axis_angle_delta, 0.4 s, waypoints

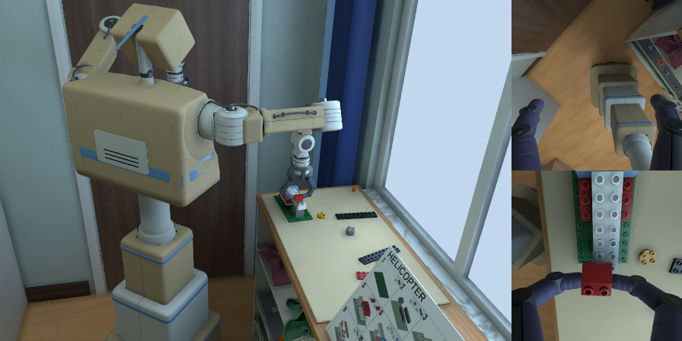R 378 -361 964, 0 0 -100, 65 -76 0, 26, tips 0 -22 130, 0 21 130. L 374 166 1182, 0 0 -100, 0 -100 0, 126, tips 0 75 146, 0 -74 147. Base. Camera -1020 -885 1857, 79 40 -46, 46 -89 3

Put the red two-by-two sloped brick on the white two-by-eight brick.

right position: 0.2 0.0 -0.6; rotation: 0.08 -0.07 0.99 1.0; gripper: 1.1; thumb: 0.0 1.5 -0.8; index: 0.0 -2.3 -1.3
left position: 0.0 0.0 0.0
base: 0.0 0.0 0.0
